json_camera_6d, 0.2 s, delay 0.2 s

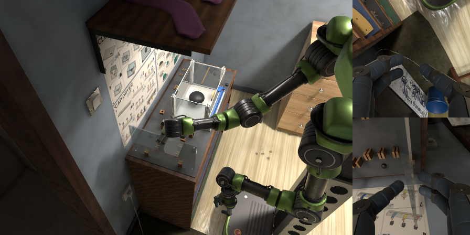R -71 99 1328, -37 48 79, -36 71 -60, 20, tips 0 -19 146, 12 18 147, -12 18 147. L 226 456 1349, -15 60 79, 50 73 -46, 22, tips 0 21 145, 12 -19 146, -12 -19 146. Base. Camera 2105, 0 -65 -76
{"right": {"position": [-0.071, 0.099, 1.328], "rotation": [0.856, 0.509, 0.097, -0.357, 0.715, -0.601], "gripper": 0.020, "thumb": [0.000, -0.019, 0.146], "index": [0.012, 0.018, 0.147], "middle": [-0.012, 0.018, 0.147]}, "left": {"position": [0.226, 0.456, 1.349], "rotation": [0.854, -0.323, 0.407, 0.498, 0.734, -0.462], "gripper": 0.022, "thumb": [0.000, 0.021, 0.145], "index": [0.012, -0.019, 0.146], "middle": [-0.012, -0.019, 0.146]}, "base": [0.000, 0.000, 0.000]}

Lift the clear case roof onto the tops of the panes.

{"right": {"position": [-0.071, 0.099, 1.328], "rotation": [0.856, 0.508, 0.096, -0.357, 0.715, -0.601], "gripper": 0.005, "thumb": [0.000, -0.010, 0.146], "index": [0.012, 0.009, 0.147], "middle": [-0.012, 0.009, 0.147]}, "left": {"position": [0.226, 0.456, 1.349], "rotation": [0.854, -0.323, 0.408, 0.498, 0.734, -0.462], "gripper": 0.022, "thumb": [0.000, 0.021, 0.145], "index": [0.012, -0.019, 0.146], "middle": [-0.012, -0.018, 0.146]}, "base": [0.000, 0.000, 0.000]}
